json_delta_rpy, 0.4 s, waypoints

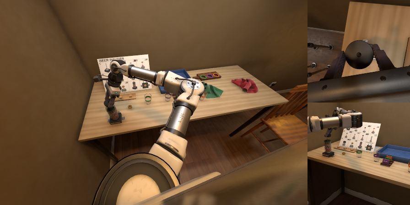R 716 112 199, -13 50 -86, 97 26 0, 59. Camera 244 -23 660, 63 -20 -75, -30 -95 0

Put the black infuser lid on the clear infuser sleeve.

{"arm": {"position": {"x": -2.1, "y": 6.7, "z": -12.3}, "rotation": {"roll": 0.1, "pitch": 0.0, "yaw": -0.1}, "grip": 0.50}}
